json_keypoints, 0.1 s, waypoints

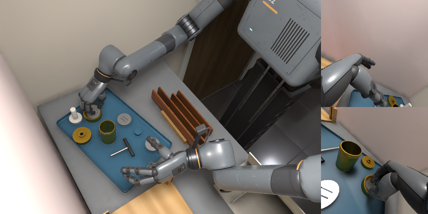R 619 -215 44, -1 0 -100, 97 25 -1, 16, tips 17 29 124, 25 62 125, 6 62 125, -13 40 67. L 585 86 198, 47 -80 -37, -86 -51 1, 96, tips 17 13 122, 29 -106 123, 6 -107 125, -13 -40 67. Base. Camera 723 313 832, -35 -45 -82, -87 47 12
{"right": {"points": [619.9, -215.1, 163.5, 601.9, -219.9, 43.6, 636.7, -211.1, 43.4], "thumb": [16.6, 29.5, 124.2], "index": [24.8, 61.8, 124.7], "middle": [5.6, 62.0, 124.5], "ring": [-13.1, 40.1, 66.7]}, "left": {"points": [527.8, 181.8, 242.9, 534.7, 56.2, 198.7, 634.4, 115.5, 198.0], "thumb": [16.8, 12.9, 121.9], "index": [29.1, -106.0, 123.5], "middle": [5.6, -106.9, 124.6], "ring": [-13.1, -40.3, 66.9]}, "base": [0.0, 0.0, 0.000]}

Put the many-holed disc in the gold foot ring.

{"right": {"points": [623.8, -214.4, 161.5, 606.5, -218.9, 41.6, 640.1, -210.4, 41.4], "thumb": [16.7, 31.1, 123.9], "index": [24.9, 61.9, 125.2], "middle": [5.6, 62.6, 125.0], "ring": [-13.1, 40.1, 67.1]}, "left": {"points": [528.2, 180.9, 242.2, 536.1, 55.5, 197.9, 635.3, 115.6, 197.2], "thumb": [16.8, 12.6, 122.0], "ring": [-13.0, -40.3, 66.8]}, "base": [0.2, 0.0, 0.000]}
